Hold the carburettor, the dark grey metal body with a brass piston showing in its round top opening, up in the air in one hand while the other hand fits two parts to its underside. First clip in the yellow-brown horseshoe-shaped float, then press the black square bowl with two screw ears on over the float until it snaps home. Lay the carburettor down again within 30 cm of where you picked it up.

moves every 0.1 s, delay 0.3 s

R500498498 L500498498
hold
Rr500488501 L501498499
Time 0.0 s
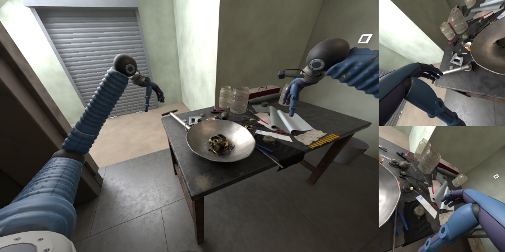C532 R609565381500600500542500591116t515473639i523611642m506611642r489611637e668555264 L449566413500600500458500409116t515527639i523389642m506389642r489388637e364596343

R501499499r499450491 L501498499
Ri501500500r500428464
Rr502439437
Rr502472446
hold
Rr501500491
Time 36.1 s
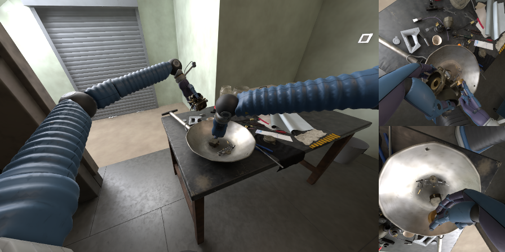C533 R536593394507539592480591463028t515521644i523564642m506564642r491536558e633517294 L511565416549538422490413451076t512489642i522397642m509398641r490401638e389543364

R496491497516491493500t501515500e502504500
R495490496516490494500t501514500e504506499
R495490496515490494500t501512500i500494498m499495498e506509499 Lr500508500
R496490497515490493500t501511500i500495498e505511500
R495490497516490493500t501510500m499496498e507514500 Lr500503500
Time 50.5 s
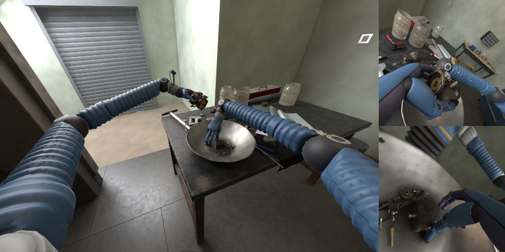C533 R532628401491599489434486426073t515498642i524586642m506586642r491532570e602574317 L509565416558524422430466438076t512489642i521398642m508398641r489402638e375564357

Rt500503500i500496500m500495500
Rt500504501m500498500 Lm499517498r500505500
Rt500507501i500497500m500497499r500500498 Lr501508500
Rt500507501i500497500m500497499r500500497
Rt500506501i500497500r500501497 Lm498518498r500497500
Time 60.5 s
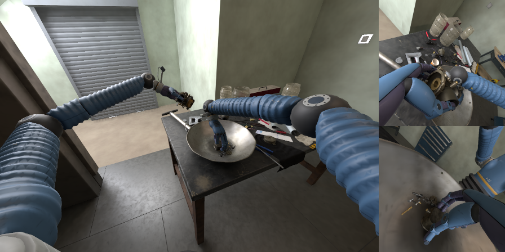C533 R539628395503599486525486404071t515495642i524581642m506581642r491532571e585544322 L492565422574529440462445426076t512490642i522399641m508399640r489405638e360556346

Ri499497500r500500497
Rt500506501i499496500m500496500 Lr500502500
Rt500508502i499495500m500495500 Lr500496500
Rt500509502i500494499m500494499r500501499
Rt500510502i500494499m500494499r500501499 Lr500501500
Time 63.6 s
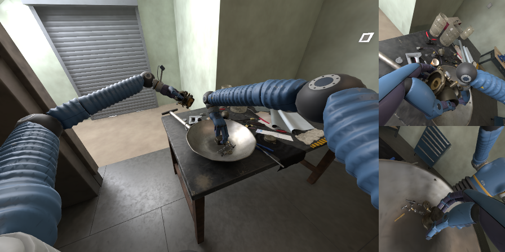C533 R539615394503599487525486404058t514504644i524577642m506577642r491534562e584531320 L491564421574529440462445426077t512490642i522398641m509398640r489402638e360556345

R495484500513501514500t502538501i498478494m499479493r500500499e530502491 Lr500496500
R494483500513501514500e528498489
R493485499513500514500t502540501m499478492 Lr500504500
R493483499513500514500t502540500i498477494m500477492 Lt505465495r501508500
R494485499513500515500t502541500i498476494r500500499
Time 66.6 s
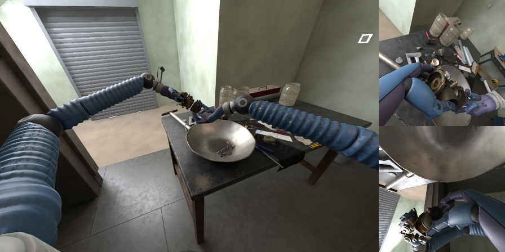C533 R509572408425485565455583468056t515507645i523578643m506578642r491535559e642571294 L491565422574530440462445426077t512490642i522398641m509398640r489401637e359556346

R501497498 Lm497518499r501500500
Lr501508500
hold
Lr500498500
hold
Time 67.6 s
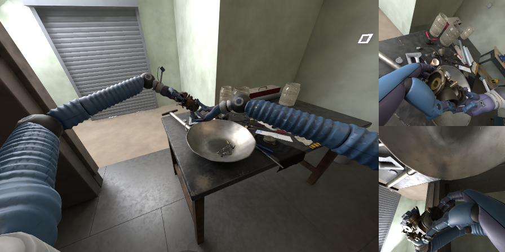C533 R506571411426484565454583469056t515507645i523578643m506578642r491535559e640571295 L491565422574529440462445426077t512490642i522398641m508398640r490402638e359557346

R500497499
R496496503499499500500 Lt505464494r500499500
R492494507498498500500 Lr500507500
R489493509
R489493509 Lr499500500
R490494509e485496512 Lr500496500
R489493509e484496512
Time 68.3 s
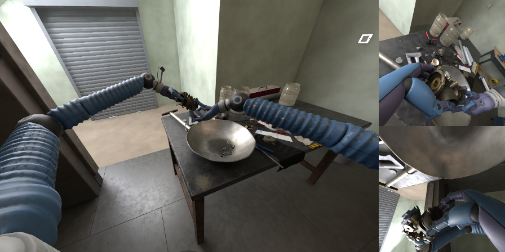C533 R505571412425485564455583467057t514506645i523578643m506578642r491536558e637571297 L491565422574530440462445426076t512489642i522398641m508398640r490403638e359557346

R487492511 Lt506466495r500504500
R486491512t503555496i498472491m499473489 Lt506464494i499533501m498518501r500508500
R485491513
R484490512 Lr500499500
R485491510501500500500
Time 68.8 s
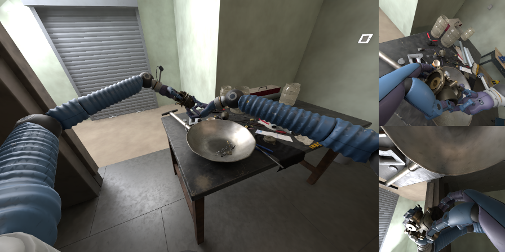C533 R501569417425485564455583466057t514506645i523578643m506578642r491536558e633569301 L489564424575530441463446425076t511488642i522397641m508397640r490402638e359556345

hold
R487492507 Lr500506500
Lr500508500
Lr500505500
R490493504 Lr500501500
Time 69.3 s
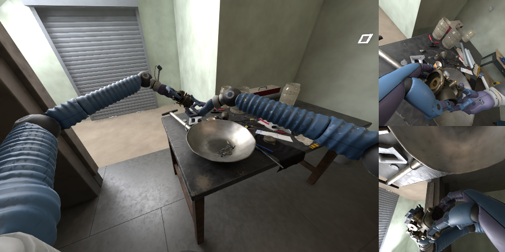C533 R499568419425486564455583466057t513507645i523579642m506579641r491536558e630568303 L487563425576531442464446424076t511487642i522396641m508396640r489402638e358556345

R495495499 Lr500499500
R500497494
R503499491 Lr500504500
R504500490 Lr500507500
R504500491 Lr500504500
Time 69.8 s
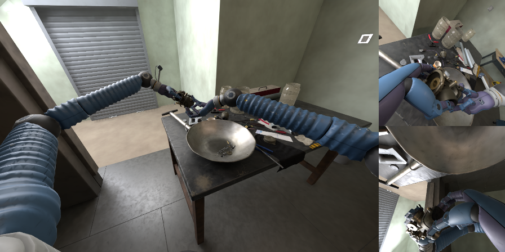C533 R500569418425485564455583466057t513508645i523579642m506579641r491536558e632569302 L489564424576530442463446424076t511487642i522397641m508397640r489402638e358556345

R503500493 Lr500499500
Lr500497500
Lr500500499
Lr500508500
R500498497
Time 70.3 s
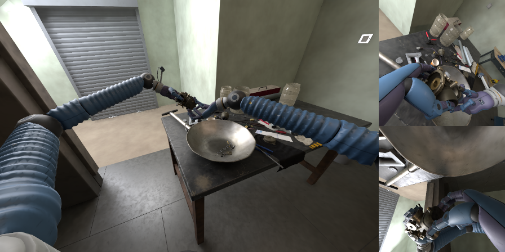C533 R503570415425485564455583467056t514508645i524579642m506579642r491536558e635569299 L491565422574529440462445426076t511489642i522397642m508398642r489403638e359557346

Rt502541500i498477495m500478494 Lr500499500
Rt501513502i499492499m500492499 Lr500496500
Rt500499500i500501500m499500500
Rt500498499m500501500 Lm498516499r500506500
Rt499499499i500501500
Ri500501500m500501500
Rt499499500i500503500m500503500 Lt506464494r500497500
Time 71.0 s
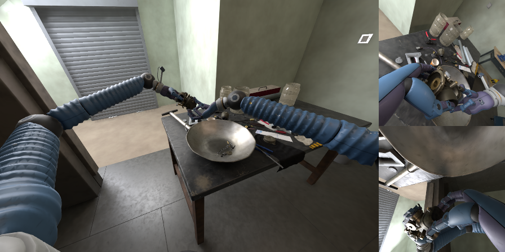C533 R503570414425485564455583467057t514508646i523580642m506580643r491536558e636570299 L491565422574529440461445426076t511489642i522397642m508398642r489401638e359557346

Rt500494499i500507500m500507499r500498504
R502499497t500491498i500506500r500496507
R509501490t501491497i500502500m500503500r500496508 Lr501508500
R519504481t501496498r500499507
R531506472t501500499r500499505 Lt505464494r500504500
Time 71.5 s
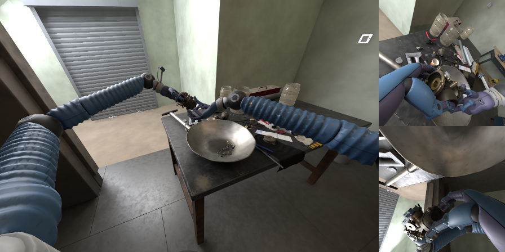C533 R503570414425485564455583467067t514502644i524585643m506584643r491536558e636569299 L491565422574530440462445426076t511489642i522397642m508398642r489402638e359557346

R540506468m501499500r500499504 Lr500496500
R547502472r500499502
R550498477 L501497498r500501500
R551496480t500499500 L505500495502498504500r500508500
R551494481e525506468 L511504492504495509500
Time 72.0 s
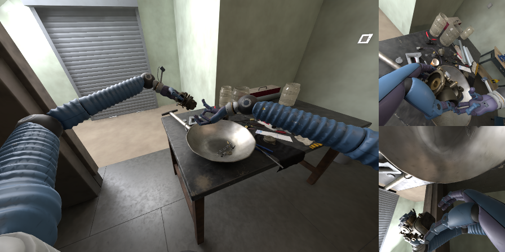C533 R514573404425485564455583467076t515496642i524587643m506587642r491531569e647572289 L491565422574530440462445426076t510489642i522397642m508398642r489403638e359557346

R551494480 L516506488506493513500r500501500
R552494480 L519507485507493514500r500496499
R553495480 L520508485508492515500
R552495480 L520508486508492515500r500503500
R551495481 L521508485508492516500r500509500e513486510
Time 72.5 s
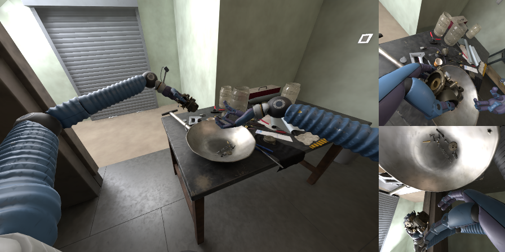C533 R541572394425485564455583467076t515496642i524587643m507587642r491531570e663575270 L495568420574541446473445421076t510489642i522398642m508398642r489404638e359554346

R551495481e516502468 L521509485508492516500r500506501e517485513
R551495481 L521508485508492515500t506464494r500497500e520487514
R548495482 L521508485507493515500e523488516
R541496484 L521509485507492516500r500499500e528486518
R533496487 L521510485507492516500r500508500e532486520
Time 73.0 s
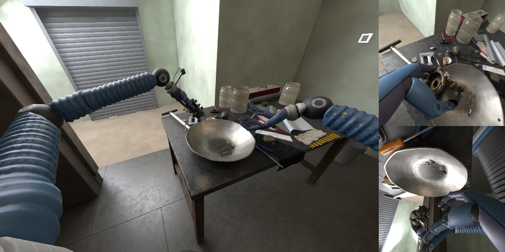C533 R565570385425485564455583466076t515496642i524587643m507587642r491531570e673577251 L504574414567564462497451413076t510489642i522397642m508398642r489404637e363547350

R524495490 L522509485508492516500e535485520
R516497493 L522510485508493516500r500501500e540485521
R509498496 L522510485508493516500m499516499r500496500e544485521
L522510486507492515500e546485520
L522511485507492516500r500503500
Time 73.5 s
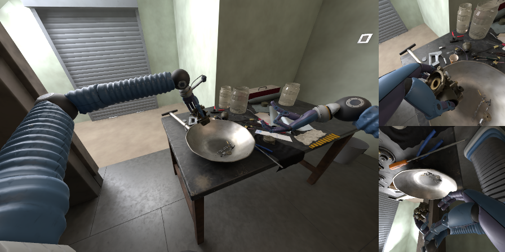C532 R588569377425485564455583467076t515496642i524587643m507587642r491531570e678577238 L515583408548586482524468409076t511489642i522397642m508399642r489404638e376540358

L522510485507492516500r500508500
L522510485508492516500
L522512485508492515500i499533499r500498500
L521519486507493515500r500496500e558493513
L519528488506494514500e559489509
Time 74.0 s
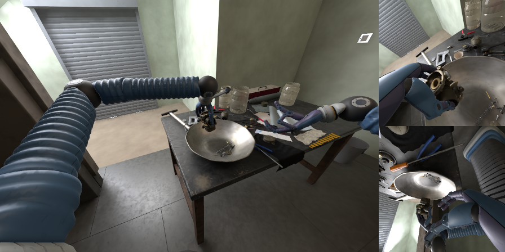C532 R590569376425485564455583467076t515496642i524587643m507587642r491531570e678577236 L525591402523597500544489411076t512489642i522397642m509398642r489403638e400532368

L512535492504496509500r500507500e545491505
L504536496502498504500e525505505
Re498501503 L498531498t504464494r500505500e511514505
R497495499 L498522499r500496500e507513504
L498519498e506515504
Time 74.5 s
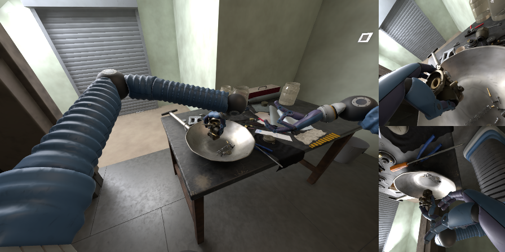C533 R589568376425485564455583467076t515496642i524587643m507587642r491531570e678577236 L533604396498599512554511417076t512489642i522397642m509398642r489402638e426526373

L500504501i499531500r500499500e504506502
L499501499i499532500r501508500e503504501
Le503503502
Lm498516498r500503500
Lr500496500
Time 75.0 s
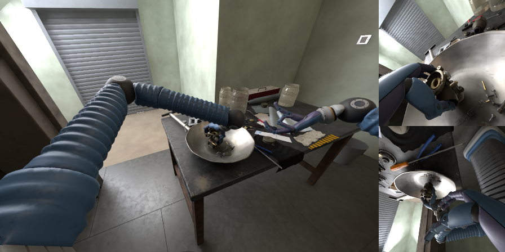C532 R590569377425485564455583467076t515496642i524587643m507587642r491531570e678578236 L534618397497599513554512417076t511489642i522397642m509398642r489401638e430533375

hold
Lt504463493r500501500
Lr500508500
R497499500 L497497500
Li499533500r500502500
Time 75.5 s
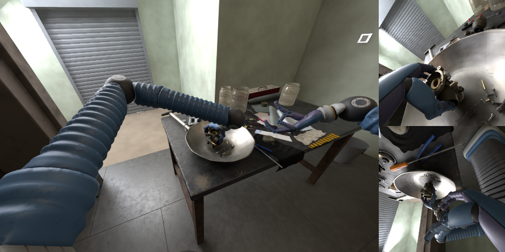C532 R589569376425485564455583467076t515496642i524587643m507587642r491531570e678577236 L533618396497599512554512417076t511489642i522398642m509399642r490402638e429533375

L498497500t504464494r500497499
hold
Lr500502500
Lr500506500
L499498500t502477499i499520502m499510500r500503500
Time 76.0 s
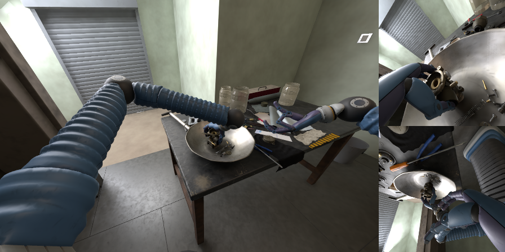C532 R589569377425485564455583467076t515496642i524587643m507587642r491531570e678577237 L533618397497599512554512417076t511489642i522397642m509398642r490403638e429533375

Lt500496500i500503501m500502500r500499500
Lt500501500i500499500m500499500r500497500
Lm500498500
Lt500501501i500501500m500498500r500498500
Li500501501m500498500r500498500
Lt502518501i500498501m499494500r500492500
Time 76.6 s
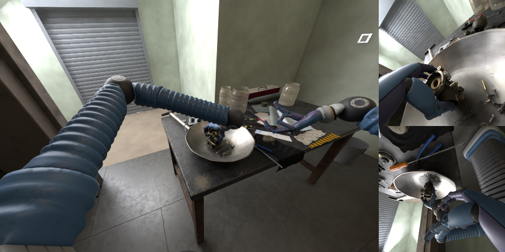C532 R589569377425485564455583467076t515496642i524587643m507587642r491531570e678577237 L533618397497599512554512417079t511490642i522394642m509398642r489402637e429533375

Lt504532497i501495501m498492500r500488500
Lt506538492m498494500
Lt503519495m498498500
Lt501505498i500501499
hold
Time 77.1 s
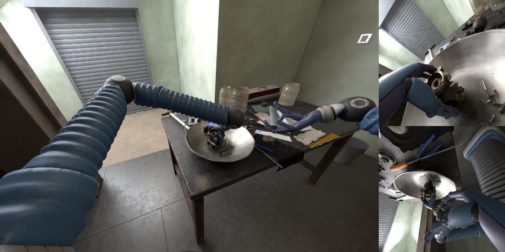C532 R589569377425485564455583467076t515496642i524587643m507587642r491531570e678578237 L533618397497599512554512417095t511502644i522391642m508393642r489395638e429533375

hold
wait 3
L498498500
L497498501
L497498502
hold
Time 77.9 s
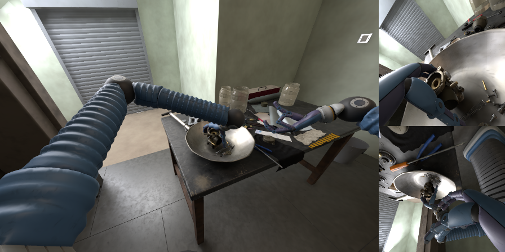C532 R589569377425485564455583467076t515496642i524587643m507587642r491531570e678578237 L533618397497599513554512417116t515527639i523389642m506389642r489388637e429533375

L499494500
Re499502502 L499482500e501492498
L499468499e497485497
L499454499e496479495
L499447499e500462490
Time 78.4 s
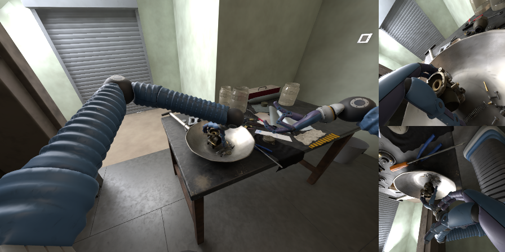C532 R589569377425485564455583467076t515496642i524587643m507587642r491531570e678577237 L532616398497599513554512417116t515527639i523389642m506389642r489388637e428533375

L498449499e501460488
L500449500e499467489
L499459500e501472490
L499469500e504470489
L499477499e504479492
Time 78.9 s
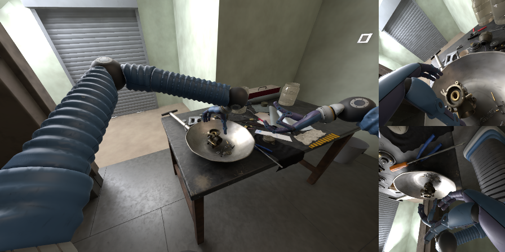C532 R589569377425485564455583467076t515496642i524587643m507587642r491531570e678577237 L532593398497599513554512417116t515527639i523389642m506389642r489388637e426517371

L498485499e502492497
hold
hold
hold
hold
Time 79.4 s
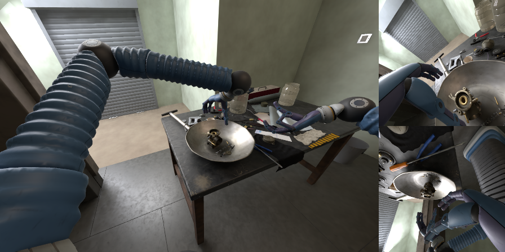C532 R589569377425485564455583467076t515496642i524587643m507587642r491531570e678578237 L532580398497599513554512417116t515527639i523389642m506389642r489388637e426505366

hold
L499498499
hold
hold
hold
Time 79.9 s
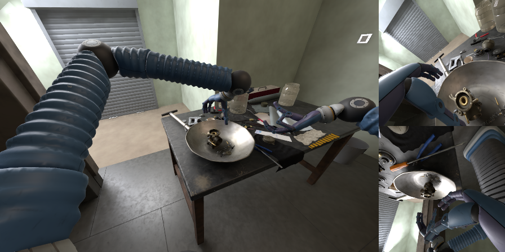C532 R589569377425485564455583467076t515496642i524587643m507587642r491531570e678578237 L532581398497599513554512417116t515527639i523389642m506389642r489388637e426505366

hold
hold
hold
hold
hold
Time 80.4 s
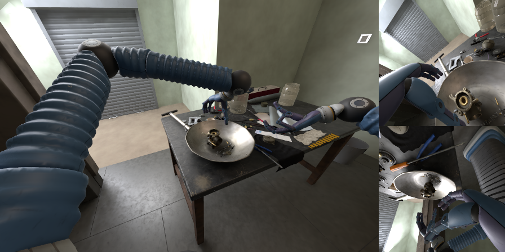C532 R589569377425485564455583467076t515496642i524587643m507587642r491531570e678578237 L533581398497599513554512417116t515527639i523389642m506389642r489388637e426504366

done
